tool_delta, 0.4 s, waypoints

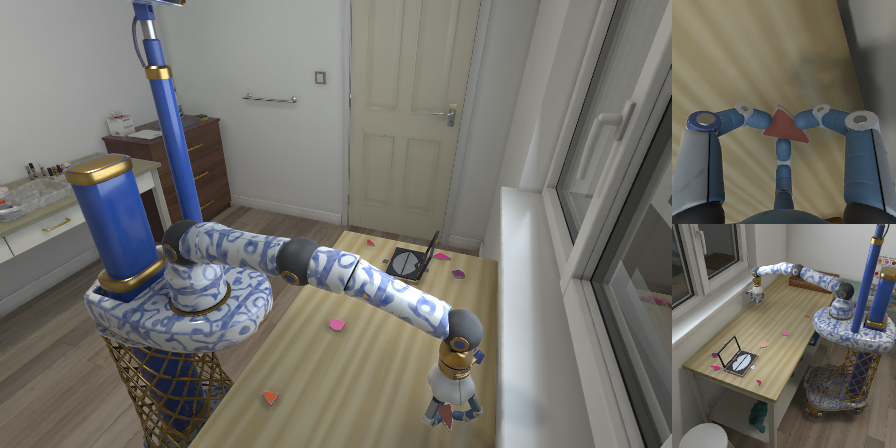R 230 745 468, 3 100 0, 14 -1 -99, 29, tips 0 -24 132, 19 10 132, -19 11 132. Base. Camera 809, 0 50 87, 100 0 0

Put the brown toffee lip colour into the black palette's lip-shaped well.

R500499500500500500485t500502500i496499498m504499498 B501544500
